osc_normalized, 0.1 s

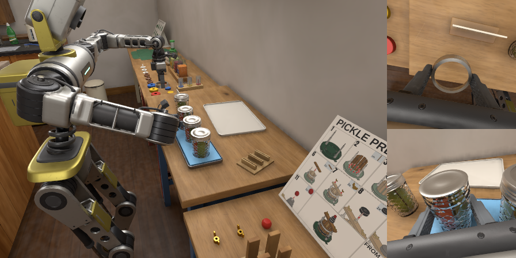R 433 121 914, 85 46 -26, 47 -88 -1, 61. L 350 448 971, 0 0 -100, 10 -99 0, 72. Base. Camera 333 -821 1413, 12 86 -50, 99 -16 -3

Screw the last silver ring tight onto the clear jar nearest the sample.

[0.000, 0.000, 0.000, 0.000, 0.000, 0.000, 0.07, 0.039, -0.149, 0.050, 0.000, 0.006, 0.179, -0.12, 0.000, 0.000, 0.000]
